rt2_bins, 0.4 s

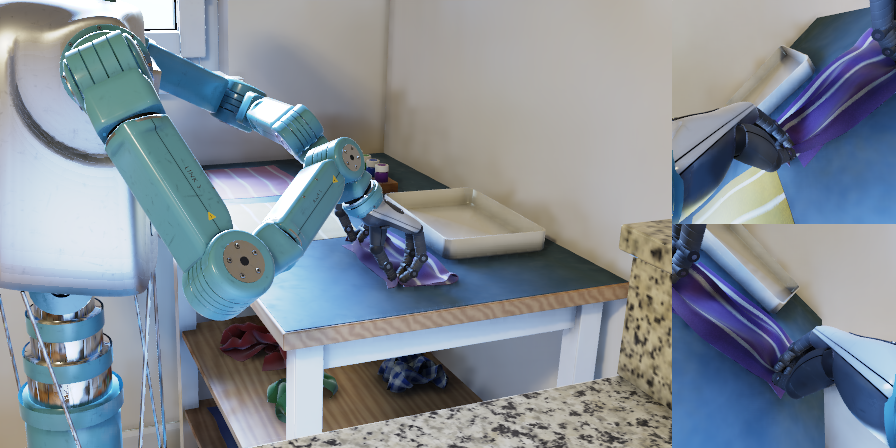R 511 -199 15, 4 0 -100, 100 1 4, 0, tips 17 42 121, 22 57 124, 5 57 123. L 507 -3 17, 0 0 -100, -100 -6 0, 0, tips 16 -43 122, 20 -56 125, 4 -52 123. Base. Camera 34 -1385 508, 29 91 -31, 96 -29 2

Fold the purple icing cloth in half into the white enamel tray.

0 131 128 146 128 125 131 255 128 128 128 127 127 128 128 128 128 130 128 144 129 123 127 255 128 128 128 128 128 128 128 128 128 128 128 128
